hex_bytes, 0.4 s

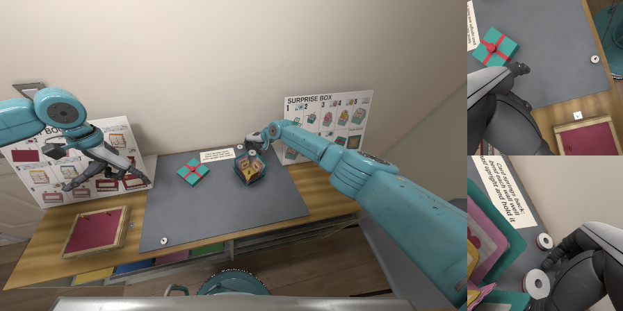R 89 568 492, 2 100 -2, -66 2 75, 31, tips 15 15 124, 15 78 125, 6 44 74. L -349 390 207, -45 76 -47, -66 -63 -40, 96, tips 17 31 114, 27 -143 97, 5 -40 64. Base. Head 0 50. Camera 593, 0 77 64, 100 0 0

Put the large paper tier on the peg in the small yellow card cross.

800800800800800800C6580085B8018007A980680080080080080080080080080000A800800800800800800800800800800800800800800
